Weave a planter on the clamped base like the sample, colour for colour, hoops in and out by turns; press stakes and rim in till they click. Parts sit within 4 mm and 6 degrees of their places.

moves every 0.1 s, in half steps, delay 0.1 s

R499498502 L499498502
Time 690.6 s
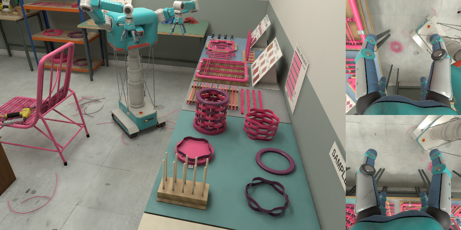C532 R423646743499600501583500556126t500427623i572500623m500572623r428500623e352582748 L514650807500600501418500443126t500573623i573500623m500427623r427500623e547607869

R499490502e497508490 L499490502e504510495
R499476502e494516478 L499476502e507518488
R497464501e495516470 L497466501e506514485
R497462501e497514471 L497464501e504508484
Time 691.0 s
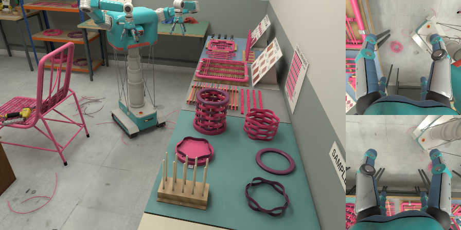C532 R423641743499600501583500556126t500427623i572500623m500572623r428500623e351585744 L514645807500600501418500443126t500573623i573500623m500427623r427500623e548610867

R500472500e500520472 L499472502e503510486
Re503530477 Le503518488
hold
hold
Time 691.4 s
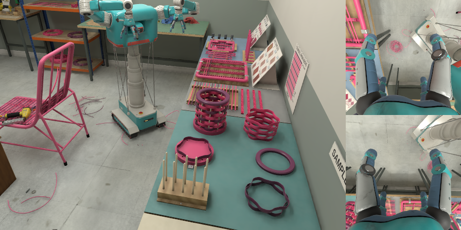C532 R423639743499600501583500556126t500427623i572500623m500572623r428500623e352589740 L514642806500600501418501443126t500573623i573500623m500427623r427500623e549612864

R499494504
hold
B501500499
B504500492
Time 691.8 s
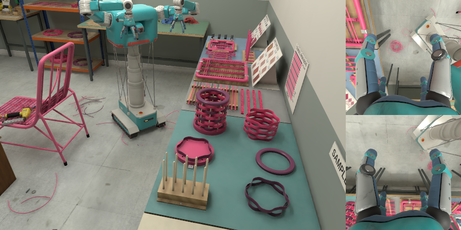C532 R423638743499600501583500556126t500427623i572500623m500572623r428500623e352589740 L514642806500600501418501443126t500573623i573500623m500427623r427500623e549612864

B510500479
R498498499 L498498499 B517499464
B523498452
R497500497 B528496444
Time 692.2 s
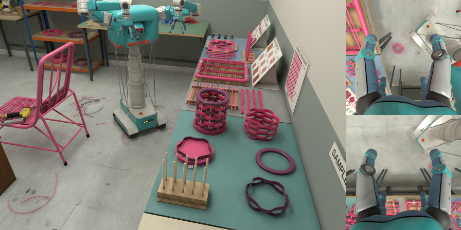C532 R414638736499600501589501546126t500427623i572500623m500572623r428500623e345589741 L512642787500600501411500454126t500573623i573500623m500427623r427500623e553612845

L499498497 B532495440
B535493441
B537491445
B537489448
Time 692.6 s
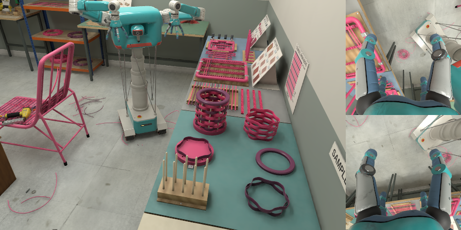C532 R397638727499600501596500526126t500427623i572500623m500572623r428500623e328589747 L504642757500600501404501473126t500573623i573500623m500427623r427500623e555612800

B535487451
B532485457
B528483467
B522481478
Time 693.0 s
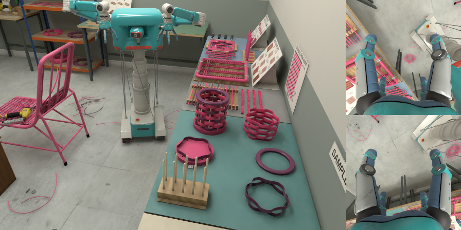C532 R381638719500600501600500507126t500427623i572500623m500572623r428500623e317589753 L491642728501600501400501492126t500573623i573500623m500427623r427500623e550612761

B516480489
R500496504 L501496507 B509478502
R502496505
B501477518
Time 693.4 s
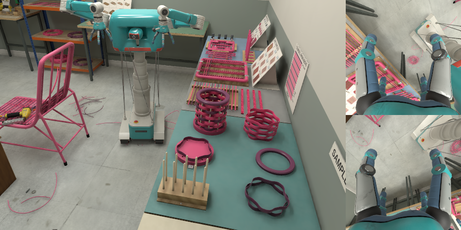C532 R377639715500600501600500503126t500427623i572500623m500572623r428500623e315589752 L488642720501600501400501496126t500573623i573500623m500427623r427500623e549612750

B504478507
B509478508
R498500495 B515478515
B520478519
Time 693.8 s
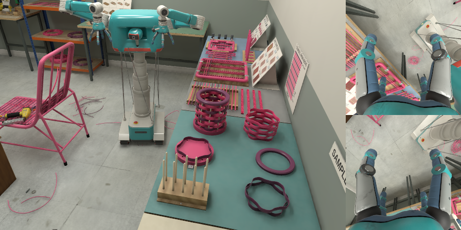C532 R375639711500600501600500500126t500427623i572500623m500572623r428500623e314589749 L486642713501600501400501499126t500573623i573500623m500427623r427500623e547612741

L503496503 B524479521
B529479522
B534480522
B539481522
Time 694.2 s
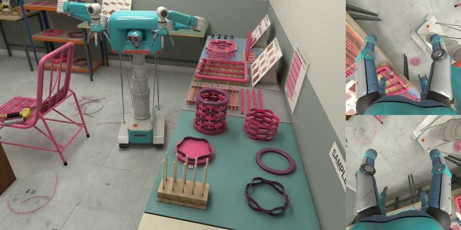C532 R375638697500600501600500500126t500427623i572500623m500572623r428500623e314589735 L486642699501600500400501499126t500573623i573500623m500427623r427500623e547612727

B543482521
B548482521
B551483522
B555484522
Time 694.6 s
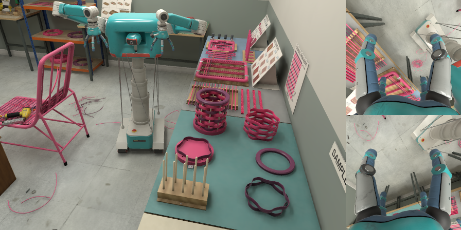C532 R375638675500600501600500500126t500427623i572500623m500572623r428500623e314589713 L486642676501600500400501499126t500573623i573500623m500427623r427500623e547612704

B558485521
B561487521
B564488522
B566489522
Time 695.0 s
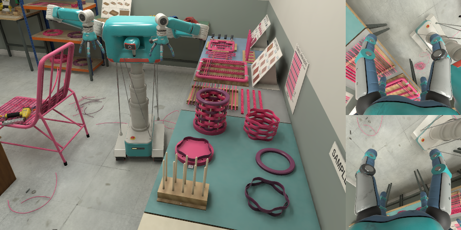C532 R375638647500600501600500500126t500427623i572500623m500572623r428500623e314589685 L486642648501600500400501499126t500573623i573500623m500427623r427500623e547612676

B568490522
B569491521
B570492521
B572494522
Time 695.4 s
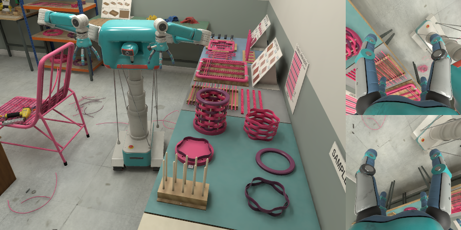C532 R375638616500600501600500499126t500427623i572500623m500572623r428500623e314589655 L485642617501600501400501500126t500573623i573500623m500427623r427500623e547612645

B572495522
B572496522
R501498503 B572497521
B571498521
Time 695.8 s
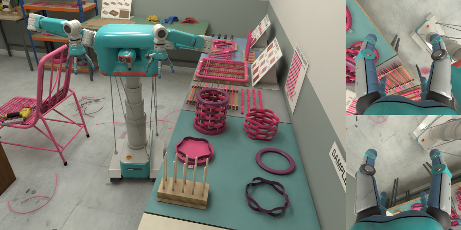C532 R375638584500600501600500499126t500427623i572500623m500572623r428500623e314589622 L485642585501600501400501500126t500573623i573500623m500427623r427500623e547612612

L501498503 B570500520
B569501518
B567501514
L499496502 B565502512
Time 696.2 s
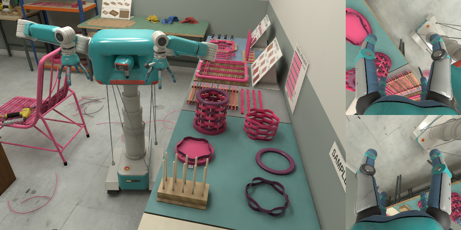C532 R376638553500600501600500501126t500427623i572500623m500572623r428500623e315589590 L487642555501600501400501498126t500573623i573500623m500427623r427500623e548612584

B563503511
B560503508
B557503504
B553503502
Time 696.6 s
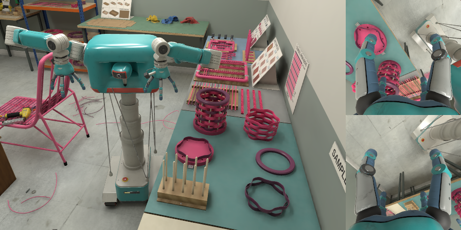C532 R378638525500600501600500503126t500427623i572500623m500572623r428500623e316589562 L489642529501600501400501497126t500573623i573500623m500427623r427500623e549612559

B549503500
B545503497
B541503495
B537503494
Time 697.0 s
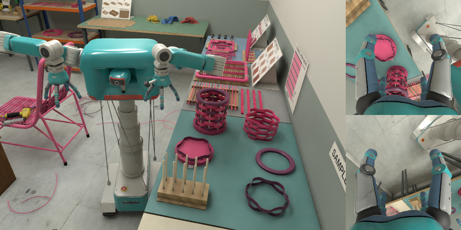C532 R380638505500600501600500503126t500427623i572500623m500572623r428500623e318589541 L490642510501600501400501496126t500573623i573500623m500427623r427500623e551612540

B532503494
B527503493
B522503492
B516503492
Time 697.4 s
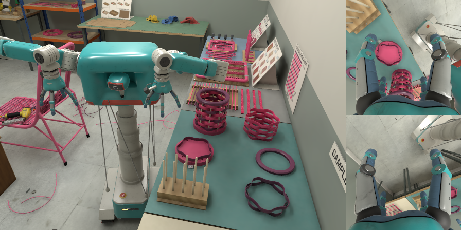C532 R381638492500600501600500504126t500427623i572500623m500572623r428500623e318589528 L491642498501600501400501495126t500573623i573500623m500427623r427500623e551612528

B511503492
B506503492
hold
hold
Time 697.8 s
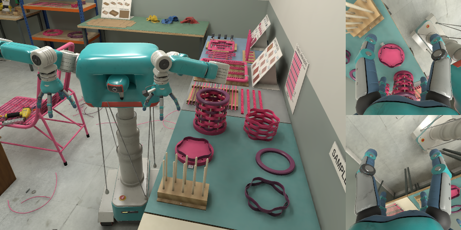C532 R379638490500600501600500502126t500427623i572500623m500572623r428500623e318589527 L490642494501600501400501497126t500573623i573500623m500427623r427500623e551612524

hold
hold
hold
L499498502
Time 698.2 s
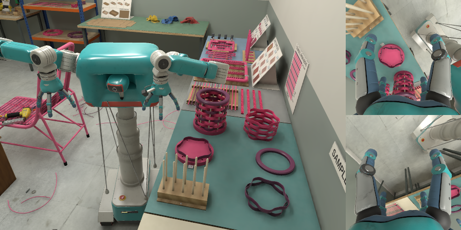C532 R379638490500600501600500502126t500427623i572500623m500572623r428500623e318589527 L490642494501600501400501497126t500573623i573500623m500427623r427500623e551612524

hold
hold
hold
B500500500
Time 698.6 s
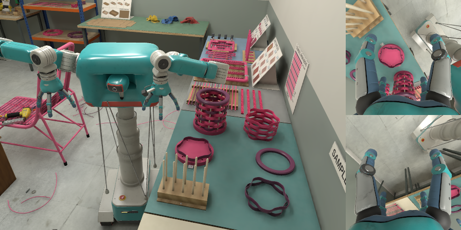C532 R379638491500600501600500502126t500427623i572500623m500572623r428500623e318589527 L490642494501600501400501497126t500573623i573500623m500427623r427500623e551612524

B502500504
B505500512
B509500523
R502498501 B512501532
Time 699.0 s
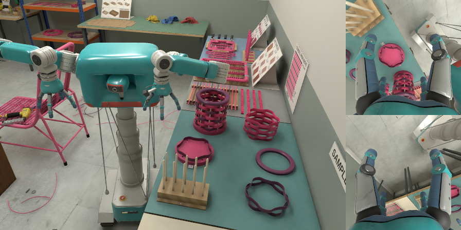C532 R383638487500600501600500506126t500427623i572500623m500572623r428500623e320589521 L493642494501600501400501493126t500573623i573500623m500427623r427500623e553612526

L502498501 B515502537
B518504542
L502498501 B522505546
R503498499 B524507548
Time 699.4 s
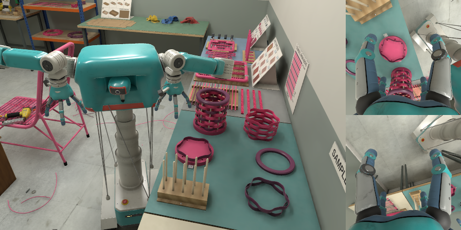C532 R400638472499600501598500522126t500427623i572500623m500572623r428500623e332589496 L507642498501600500403501477126t500573623i573500623m500427623r427500623e561612538

B526509549
B529511551
B531513553
B533515556
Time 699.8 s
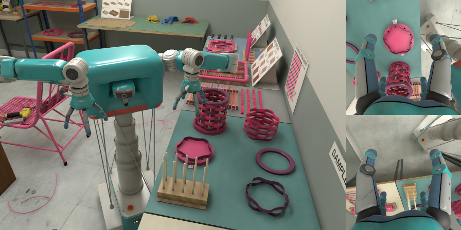C532 R426638456499600501591500542126t500427623i572500623m500572623r428500623e355589464 L526642504500600501410501457126t500573623i573500623m500427623r427500623e570612555

B535517559
R502498501 B535519560
B534521559
B533523557
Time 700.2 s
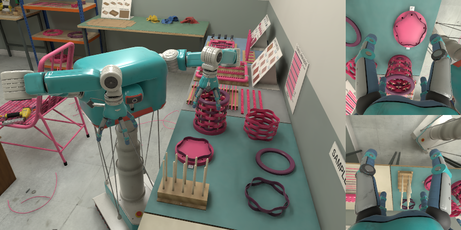C532 R460638443499600501578500563126t500427623i572500623m500572623r428500623e389589434 L545642514500600501423501437126t500573623i573500623m500427623r427500623e575612574

B533526554
B531528551
L502498501 B528529548
B526531542
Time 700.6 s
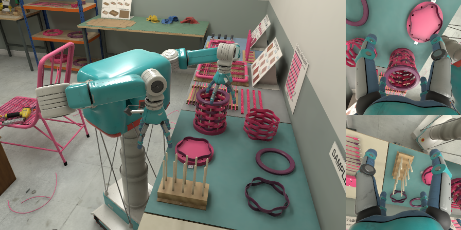C532 R493638438499600500562500578126t500427623i572500623m500572623r428500623e426589414 L561642526500600501439501421126t500573623i573500623m500427623r427500623e576612592

B524534534
B521535528
B517537521
R495496502 B513538513
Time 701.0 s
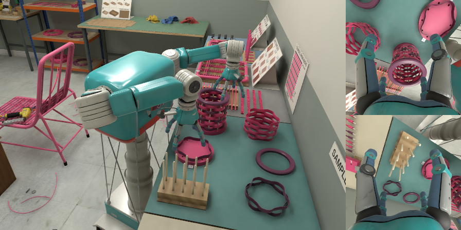C532 R517639439499600500549500587126t500427623i572500623m500572623r428500623e454589405 L571642536500600501451501413126t500573623i573500623m500427623r427500623e576612603

B509540504
B505541495
B501542487
L496496500
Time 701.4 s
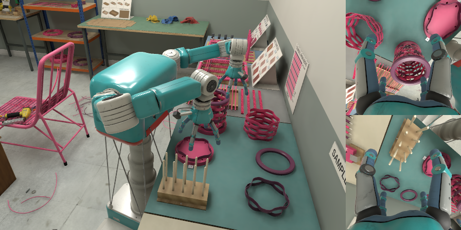C532 R524638439499600500546501589126t500427623i572500623m500572623r428500623e463589402 L574642538500600501455500411126t500573623i573500623m500427623r427500623e576612606

hold
hold
hold
hold
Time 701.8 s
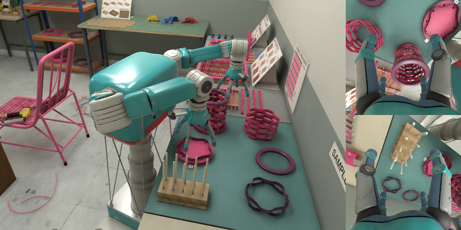C532 R521638438499600500548500588126t500427623i572500623m500572623r428500623e459589403 L574642535500600501452501412126t500573623i573500623m500427623r427500623e578612603

hold
hold
hold
hold
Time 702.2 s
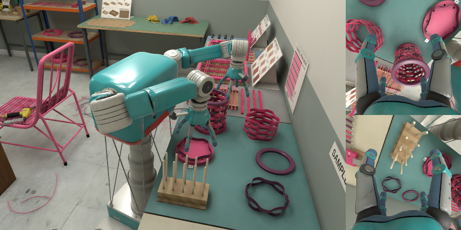C532 R522638438499600500548500588126t500427623i572500623m500572623r428500623e460589402 L574642536500600501453501412126t500573623i573500623m500427623r427500623e578612603

B500500500
Li502500499r498500499
Li509500496r491500496
R500498504 L498498506i514500493r486500493
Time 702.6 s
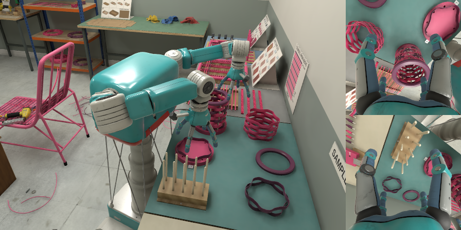C532 R523639437499600500548500588126t500427623i572500623m500572623r428500623e460589402 L575642535500600501453501412126t500573623i575500622m500427623r425500622e579612602

Li516500491r484500491
R497496501 Li515500489r485500489
Li511500491r489500491
R498498499
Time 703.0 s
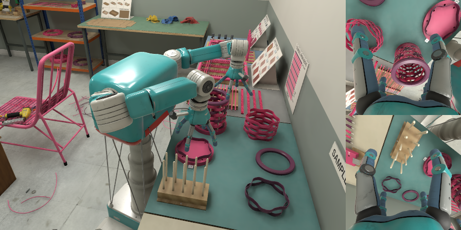C532 R522638438499600500548500588126t500427623i572500623m500572623r428500623e460589402 L574642536500600501453501412126t500573623i592500613m500427623r408500613e578612603

L496496500
hold
Ri503500499r497500499
Ri510500495r490500495
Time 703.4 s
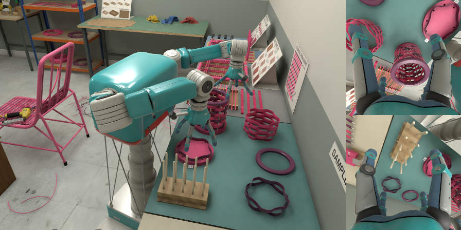C532 R522638438499600500548500588126t500427623i573500623m500572623r427500623e460589402 L574642536500600501453501412126t500573623i592500612m500427623r408500612e578612603

Ri517500491r483500491
Ri514500492r486500492
Ri511500493r489500493
Ri507500494r493500494
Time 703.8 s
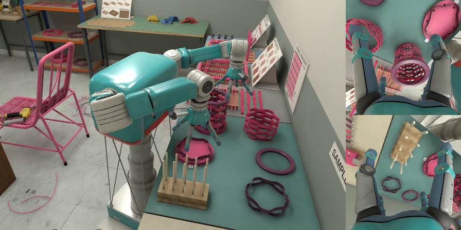C532 R522638438499600500548500588126t500427623i589500615m500572623r411500615e460589402 L574642536500600501453501412126t500573623i592500612m500427623r408500612e578612603

Ri507500494r493500494
Ri506500495r494500495
Rt500502500m500499500 Lt500498500m500502500
R501500498500498500500t500510500m500490500 L506500502500498500500t500490500m500510500
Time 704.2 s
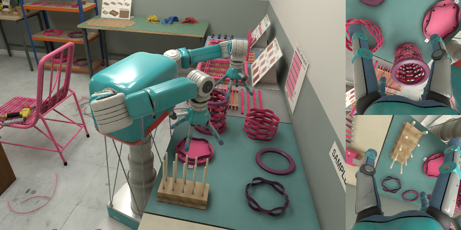C532 R522638438499600500548500588126t500428623i596500609m500572623r404500609e460589402 L574642536500600501453501412126t500572623i592500612m500428623r408500612e578612603

R506504496500492500500t500512500m500488500 L516502504500494500500t500488500m500512500e498494506
R516512493500484500500t500511500m500489500 L535508510500484500500t500489500m500511500e493482517
R524520488500476500500t500508499m500490499 L551514518500476500500t500492500m500511500e489474528
R532524485500468500500t500506500m500489500 L564520528500470500500t500494500m500511500e489484532
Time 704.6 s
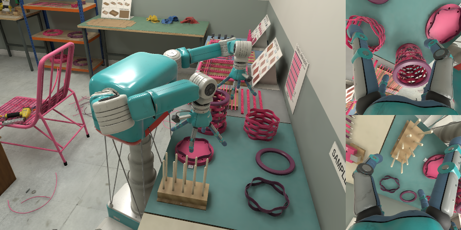C532 R525641436499600500538500593104t500441623i597500608m500559624r403500608e462591402 L581644538499600501463501407104t500559624i592500612m500441623r408500612e577609607

R536528486500464500500t500505500m500489500 L571524537499466497500t500495500m500511500e493506534
R537530487500464500500t500505500m500488500 L571528543499466497500t500495500m500511500e494514530
R539530490500462500500t500507500m500489500 L567532548500466500500t500494500m500511500
R539530490499462497500t500508500m500489500 L561534552500464500500t500493500m500511500
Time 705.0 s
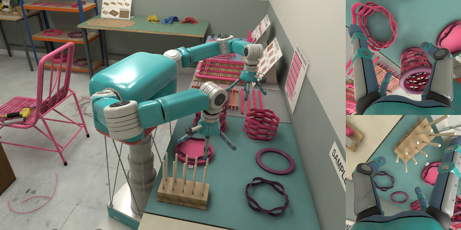C532 R534648433498600500510500599084t500448623i597500608m500545623r403500608e469596403 L596651546499600501488501401085t500552624i592500612m500454624r408500612e575611613

R538530491499464497500t500508500m500488500 L557536557501464498500t500492500m500512500
R537532493500464500500t500508500m500488500 L552540559500464500500t500492500m500512500
R537532493500462500500t500507500m500488500 L545544559498464499500t500492500m500512500
R538532496499462497500t500511500m500487500 L537552558499464497500t500489500m500513500
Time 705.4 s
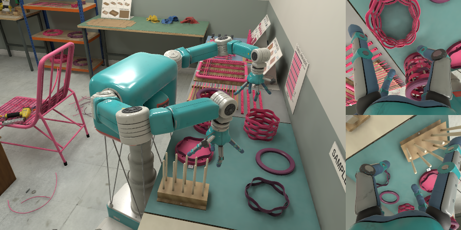C532 R542656431498600500482500598061t500458623i597500608m500532624r403500608e476602405 L608660559499600500515500401062t500543624i592500612m500468624r408500612e573614621

R538532498499462497500t500512500m500487500 L530558555501466498500t500488500m500513500
R538532498500464500500t500512500m500487500 L523560546500468500500t500487499m500513499
R539532498500464500500t500513500m500494500 L515562534500470500500t500487499m500507499
R539534500501462498500t500513500m500494499 L507550520500476500500t500487500m500506500
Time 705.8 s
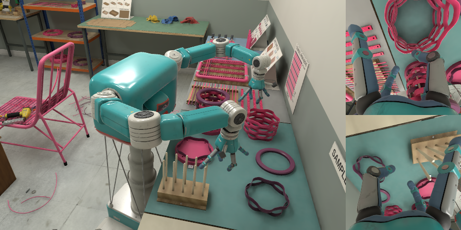C532 R551664430498600500455499590034t500472623i597500608m500519624r403500608e483607408 L613674569500600500539501408033t500528623i592500612m500481623r408500612e571619627

R536534501501462498500t500512500 L501532509498486499500t500488500m500503500
R535532503499464497500t500505498i499500501m500489496r501500501 L497514503501494498500t500496499m500509497
R536534506498464499500t500499500i499500500m500499500r501500500 L497502501501498498500t500501500m500501500
R536534506500462500500t500505498m500495498 L498498499t500496498m500506497
